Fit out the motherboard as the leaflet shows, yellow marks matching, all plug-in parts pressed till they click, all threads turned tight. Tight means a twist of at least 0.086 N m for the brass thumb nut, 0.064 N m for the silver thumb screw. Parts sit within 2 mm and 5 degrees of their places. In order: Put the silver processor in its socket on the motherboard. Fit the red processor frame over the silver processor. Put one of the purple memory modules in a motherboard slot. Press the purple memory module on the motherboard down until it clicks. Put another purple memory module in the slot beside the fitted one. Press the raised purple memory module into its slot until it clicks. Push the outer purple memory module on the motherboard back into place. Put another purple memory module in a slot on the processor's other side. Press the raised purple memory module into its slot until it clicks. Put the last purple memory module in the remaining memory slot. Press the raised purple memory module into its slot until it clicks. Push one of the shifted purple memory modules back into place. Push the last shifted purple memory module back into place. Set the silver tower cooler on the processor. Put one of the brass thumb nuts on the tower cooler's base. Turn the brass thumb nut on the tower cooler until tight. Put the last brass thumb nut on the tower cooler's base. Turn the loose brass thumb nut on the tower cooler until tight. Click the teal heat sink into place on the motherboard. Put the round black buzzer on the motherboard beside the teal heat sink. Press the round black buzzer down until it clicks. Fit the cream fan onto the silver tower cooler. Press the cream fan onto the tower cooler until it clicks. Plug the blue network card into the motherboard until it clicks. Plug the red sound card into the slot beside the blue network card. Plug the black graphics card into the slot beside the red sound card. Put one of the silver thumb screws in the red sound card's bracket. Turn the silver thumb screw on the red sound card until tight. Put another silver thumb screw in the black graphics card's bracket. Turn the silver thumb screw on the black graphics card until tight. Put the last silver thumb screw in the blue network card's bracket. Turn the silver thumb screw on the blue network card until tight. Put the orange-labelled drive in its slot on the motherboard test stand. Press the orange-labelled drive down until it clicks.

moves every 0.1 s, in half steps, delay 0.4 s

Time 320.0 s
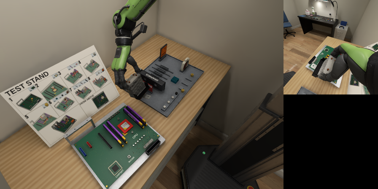C551 R487621365539590480442507419064t515505625i523585626m506585625r490543556e532528392

Rt501527497
R513494519
hold
hold
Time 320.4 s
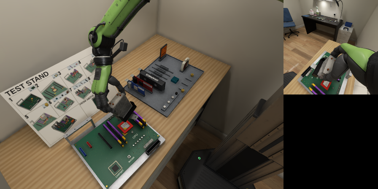C551 R474622340541590485449509414064t515505625i523585625m506585625r490543556e518527374

hold
hold
hold
hold
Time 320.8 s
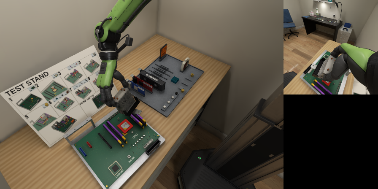C551 R477621345540590483449507414064t514505625i523585626m506585625r490543556e519528375

hold
R498502496
R498512496e500514500
R502524500e500528500
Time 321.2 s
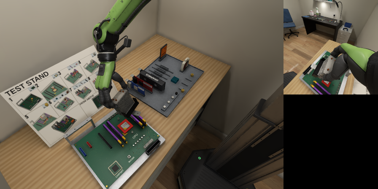C551 R477621344540590483449507414064t514505625i523585626m506585625r490543556e519528375

R502528502e498532498
R500518502e500520500
hold
hold
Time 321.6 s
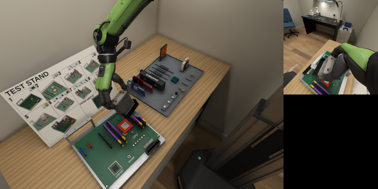C551 R476623343540590484449507414064t514505625i523585626m506585625r490543556e519529375

hold
hold
R500502500
R500524502506504506500
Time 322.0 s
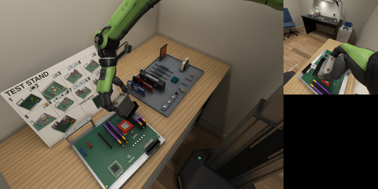C551 R476627344540590483449507414064t514505625i523585626m506585625r490543556e519533375

R502546502511508515500
R506552502515512519500
R506548500515512519500
R504542498515512519500
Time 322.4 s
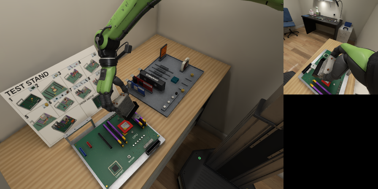C551 R476627344540590484449507415064t514505625i523585625m506585625r490543556e519533375

R502540496515510519500
R500536496513510521500
R502536498513512521500
R504534498511512525500
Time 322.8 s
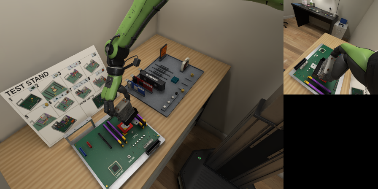C551 R477638344527596491441509420064t514505625i523585625m506585625r490543556e521535377

R506530498507512524500
R506518498503508516500
hold
R500500500500500502500
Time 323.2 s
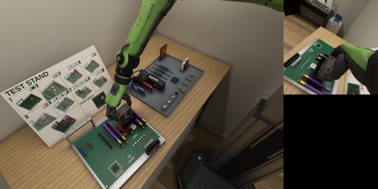C551 R477646344512599499433507426064t514505625i523585625m506585626r490543556e524537380

hold
hold
R500498498500500502500
hold
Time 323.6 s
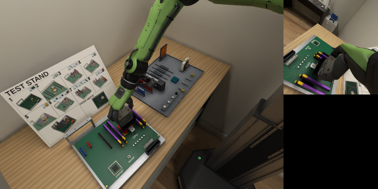C551 R477650344502600501429502429064t514505625i523585625m506585626r490543556e529543384

R502500496
hold
Rt503527498
R500498500
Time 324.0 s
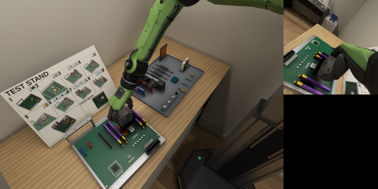C551 R477650344501600501429502429064t514505625i523585625m506585626r490543556e529543385

hold
hold
R500502498
R500504498
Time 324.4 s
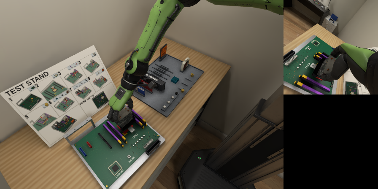C551 R477650344501600501429501429064t515505625i523585625m506585626r490543556e529544385

R500504500
R500506500t501527497
R500508500
R500508498
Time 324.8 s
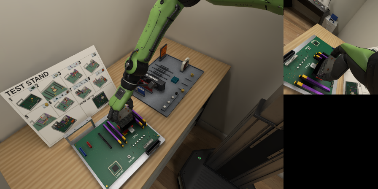C551 R477651344501600501429502429064t516505625i523585625m506585626r490543556e529544385

R500508498
R502508498
R502506500
R500506500
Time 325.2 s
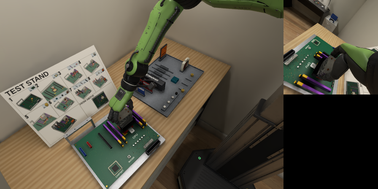C551 R477652344501600501429501429064t516505625i523585625m506585626r490543556e529545385

R500506500t500527497m500488498
R500504498
hold
R500502500
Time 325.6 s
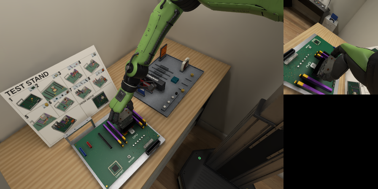C551 R477654344501600501429502429064t515505625i523585625m506585626r490543556e529547385

hold
hold
hold
R500500500
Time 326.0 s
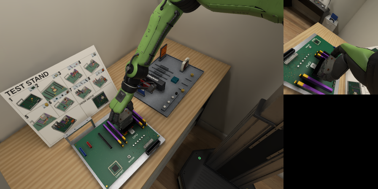C551 R477655344501600501429501429064t515506625i523585625m506585626r490543556e529548385

R500500500500500498500t501520499i499490500m500490499
R500498500t500507500i500497500m500497500
Rt500499500i500501500m500501500
Rt500498500i500502500m500502500
Rt500497500i500503500m500503500
